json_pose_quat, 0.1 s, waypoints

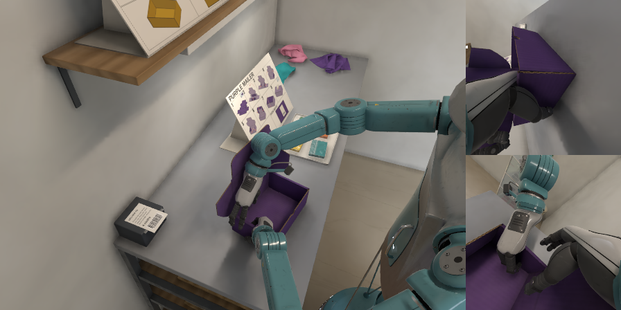R 542 104 890, 6 0 -100, 7 100 0, 89, tips 12 -6 124, 27 96 127, 0 99 129. L 520 120 804, 58 5 -81, -6 100 2, 12, tips 14 -34 124, 21 -60 124, 4 -62 125. Base. Camera 279 606 1667, 38 -62 -68, -86 -50 -2
{"right": {"position": [0.542, 0.104, 0.890], "rotation": [0.032, 0.033, 0.999, 0.001], "gripper": 0.089, "thumb": [0.012, -0.006, 0.124], "index": [0.027, 0.096, 0.127], "middle": [0.000, 0.099, 0.129]}, "left": {"position": [0.520, 0.120, 0.804], "rotation": [0.307, -0.024, 0.951, 0.017], "gripper": 0.012, "thumb": [0.014, -0.034, 0.124], "index": [0.021, -0.060, 0.124], "middle": [0.004, -0.062, 0.125]}, "base": [0.000, 0.000, 0.000]}

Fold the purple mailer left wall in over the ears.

{"right": {"position": [0.527, 0.057, 0.901], "rotation": [0.032, 0.086, 0.996, 0.003], "gripper": 0.096, "thumb": [0.014, -0.014, 0.122], "index": [0.022, 0.107, 0.124], "middle": [0.003, 0.108, 0.126]}, "left": {"position": [0.520, 0.121, 0.812], "rotation": [0.310, -0.025, 0.950, 0.017], "gripper": 0.033, "thumb": [0.015, -0.020, 0.125], "index": [0.021, -0.073, 0.126], "middle": [0.004, -0.073, 0.125]}}
